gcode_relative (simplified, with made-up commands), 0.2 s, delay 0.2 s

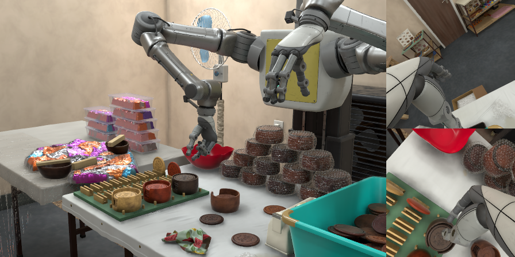R 417 -199 126, 67 -6 -74, -74 5 -67, 6, tips 16 35 134, 17 67 135, 7 47 80, -11 43 71. L 698 364 425, 0 0 -100, -100 0 0, 104, tips 9 10 133, 25 -112 135, 6 -113 135, -11 -113 131. Base. Camera 1540 912 560, -70 -69 -21, -70 71 0

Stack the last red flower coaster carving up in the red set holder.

T1 G91 G1 X1.4 Y-15.1 Z-0.4 A0.8 B7.9 C-0.4 S6.2
